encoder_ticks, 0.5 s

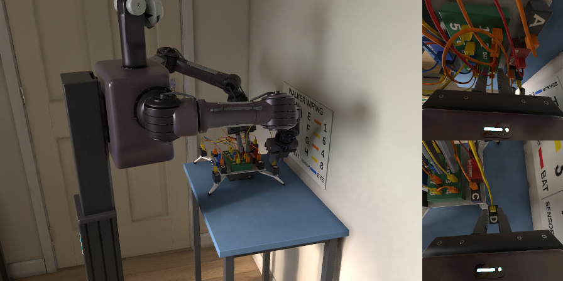R joints 90 14 -110 70 -40 18 73, 583 74 109, 7 53 -84, 99 -14 0, 19. L joints 94 52 -113 88 -53 32 32, 512 196 113, -8 -54 -84, 99 -15 0, 19. Torso joints 749. Base. Camera -170 -1166 789, 34 86 -38, 93 -37 -2
3070,2205,797,2849,1595,2255,2876,19,3121,2641,763,3044,1440,2411,2413,19,749,0,0,2048

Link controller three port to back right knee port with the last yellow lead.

3189,2314,808,2975,1523,2297,2904,19,3259,2557,726,2965,1286,2473,2314,19,750,0,0,2048
